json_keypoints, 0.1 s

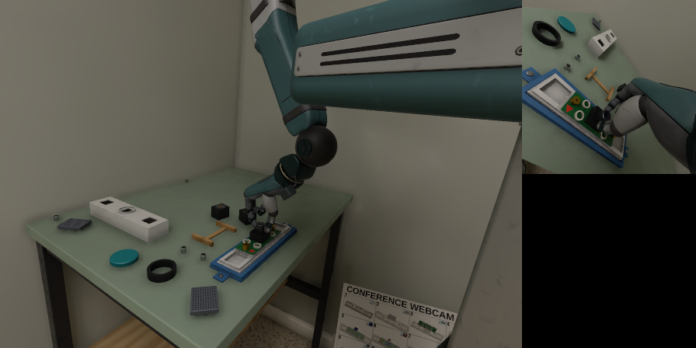R 349 61 858, 7 -13 -99, 93 37 2, 9, tips 14 29 125, 15 62 125, 7 44 74. Base. Camera -108 387 1133, 79 -55 -26, -55 -83 8
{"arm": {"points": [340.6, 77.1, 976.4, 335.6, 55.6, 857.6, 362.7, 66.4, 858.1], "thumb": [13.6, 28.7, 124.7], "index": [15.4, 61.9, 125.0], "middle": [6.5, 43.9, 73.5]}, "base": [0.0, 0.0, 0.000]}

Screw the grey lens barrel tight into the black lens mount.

{"arm": {"points": [348.0, 42.6, 976.5, 340.6, 60.1, 857.6, 360.6, 59.0, 857.9], "thumb": [15.6, 36.2, 122.9], "index": [15.6, 57.4, 124.1], "middle": [6.5, 43.9, 70.7]}}
